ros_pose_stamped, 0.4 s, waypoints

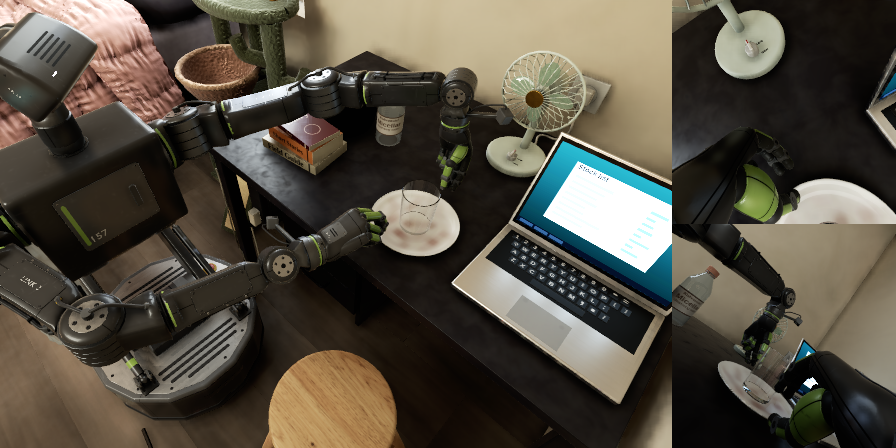R 478 360 776, 20 71 -67, 18 65 74, 25, tips 15 27 124, 24 67 125, 6 67 125, -10 40 66, -21 39 59. L 502 598 769, 16 -58 -80, 1 -81 58, 25, tips 15 -27 124, 24 -66 125, 7 -67 125, -10 -40 66, -22 -39 60. Camera 806 -74 1431, -46 46 -76, 71 71 0
right_pose: {position: {x: 0.4783, y: 0.3602, z: 0.7756}, orientation: {x: 0.124, y: 0.906, z: 0.401, w: 0.056}}
right_gripper: {position: 0.0254}
right_thumb: {thumb_x: 0.0152, thumb_y: 0.0267, thumb_z: 0.1243}
right_index: {index_x: 0.0237, index_y: 0.0670, index_z: 0.1255}
right_middle: {middle_x: 0.0060, middle_y: 0.0672, middle_z: 0.1255}
right_ring: {ring_x: -0.0102, ring_y: 0.0400, ring_z: 0.0658}
right_little: {little_x: -0.0214, little_y: 0.0394, little_z: 0.0592}
left_pose: {position: {x: 0.5024, y: 0.5983, z: 0.7694}, orientation: {x: 0.949, y: 0.028, z: 0.075, w: 0.306}}
left_gripper: {position: 0.0249}
left_thumb: {thumb_x: 0.0150, thumb_y: -0.0267, thumb_z: 0.1243}
left_index: {index_x: 0.0238, index_y: -0.0663, index_z: 0.1255}
left_middle: {middle_x: 0.0065, middle_y: -0.0669, middle_z: 0.1253}
left_ring: {ring_x: -0.0102, ring_y: -0.0400, ring_z: 0.0660}
left_little: {little_x: -0.0215, little_y: -0.0394, little_z: 0.0596}

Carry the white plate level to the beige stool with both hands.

right_pose: {position: {x: 0.4857, y: 0.3860, z: 0.7475}, orientation: {x: 0.124, y: 0.906, z: 0.400, w: 0.056}}
right_gripper: {position: 0.0253}
right_thumb: {thumb_x: 0.0152, thumb_y: 0.0272, thumb_z: 0.1240}
right_index: {index_x: 0.0238, index_y: 0.0670, index_z: 0.1251}
right_middle: {middle_x: 0.0060, middle_y: 0.0670, middle_z: 0.1255}
right_ring: {ring_x: -0.0103, ring_y: 0.0401, ring_z: 0.0658}
right_little: {little_x: -0.0211, little_y: 0.0394, little_z: 0.0590}
left_pose: {position: {x: 0.5009, y: 0.5685, z: 0.7429}, orientation: {x: 0.949, y: 0.028, z: 0.075, w: 0.306}}
left_gripper: {position: 0.0245}
left_thumb: {thumb_x: 0.0152, thumb_y: -0.0274, thumb_z: 0.1239}
left_index: {index_x: 0.0238, index_y: -0.0659, index_z: 0.1250}
left_middle: {middle_x: 0.0065, middle_y: -0.0667, middle_z: 0.1253}
left_ring: {ring_x: -0.0102, ring_y: -0.0400, ring_z: 0.0662}
left_little: {little_x: -0.0213, little_y: -0.0394, little_z: 0.0597}
